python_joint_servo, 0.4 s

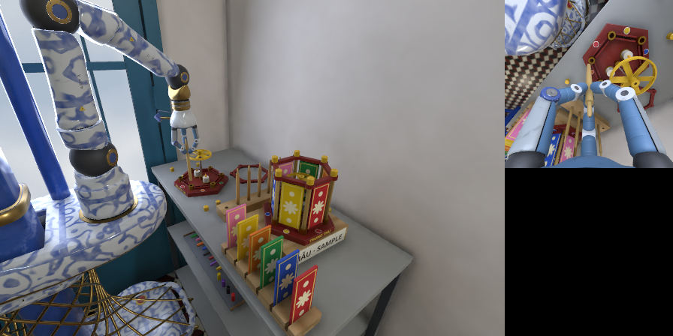R joints -49 -9 -34 131 -7 56 4, 341 54 195, 1 -2 -100, 97 26 1, 6, tips 0 -10 145, 10 5 146, -10 5 145. Torso joints 478. Base. Camera 55 -745 542, 52 72 -46, 81 -58 2
arm.servo_j([-0.856, -0.148, -0.600, 2.285, -0.122, 0.977, 0.070])
arm.gripper.move(0.006)
arm.move_thumb(0.000, -0.010, 0.145)
arm.move_index(0.010, 0.005, 0.146)
arm.move_middle(-0.010, 0.005, 0.145)
torso.move(0.478)
base.move(0.000, 0.000, 0.000)

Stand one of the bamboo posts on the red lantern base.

arm.servo_j([-0.939, 0.013, -0.462, 2.158, 0.003, 0.968, 0.212])
arm.gripper.move(0.000)
arm.move_thumb(0.000, 0.003, 0.138)
arm.move_index(-0.008, -0.004, 0.134)
arm.move_middle(0.008, -0.004, 0.134)
